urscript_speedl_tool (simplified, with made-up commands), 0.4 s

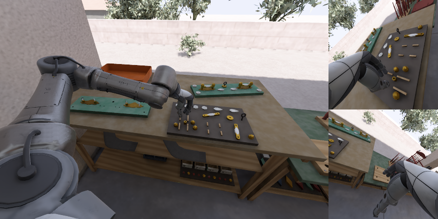R 613 229 82, 0 100 0, 49 0 87, 104, tips 9 -10 133, 25 112 135, 7 113 135, -11 113 131. L 92 406 478, 0 100 0, -76 0 -64, 19, tips 16 -33 135, 26 -68 135, 7 -69 135, -11 -43 71. Base. Head 29 39. Camera 483, 0 63 78, 100 0 0

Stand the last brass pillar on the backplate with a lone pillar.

right: speedl(in_tool([0.000, 0.000, 0.000, 0.00, 0.00, 0.00]), a=5)
right: rq_move(0)
right: set_thumb([0.000, 0.000, 0.000])
right: set_index([0.000, 0.000, 0.000])
right: set_middle([0.000, 0.000, 0.000])
right: set_ring([0.000, 0.000, 0.000])
left: speedl(in_tool([0.026, 0.000, 0.031, 0.00, -0.01, -0.22]), a=5)
left: rq_move(208)
left: set_thumb([0.000, 0.000, 0.000])
left: set_index([0.000, 0.000, 0.000])
left: set_middle([0.000, 0.000, 0.000])
left: set_ring([0.000, 0.000, 0.000])
set_base([0.000, 0.000, 0.000])
set_head([0.00, 0.00])
